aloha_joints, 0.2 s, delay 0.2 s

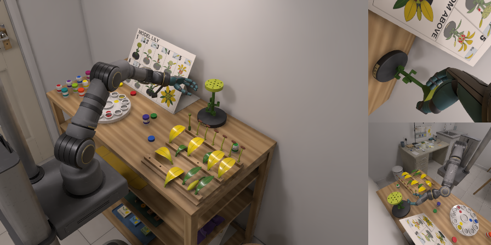R joints -20 46 3 79 -95 56 42, 653 48 173, 24 -91 -35, 96 27 -4, 40, tips 13 13 105, 18 66 106, 3 66 105. Torso joints 591. Base. Camera -242 -806 1022, 54 55 -64, 71 -70 0
[-0.355, 0.809, 0.053, 1.385, -1.654, 0.974, 0.734, 0.49, 0.013, 0.013, 0.105, 0.018, 0.066, 0.106, 0.003, 0.066, 0.105, 0.591, 0.000, 0.000, 0.000]

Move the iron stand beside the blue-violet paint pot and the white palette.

[-0.443, 0.983, -0.114, 1.359, -2.119, 0.985, 0.981, 0.50, 0.013, 0.013, 0.105, 0.018, 0.066, 0.106, 0.003, 0.066, 0.105, 0.591, 0.000, 0.000, 0.000]
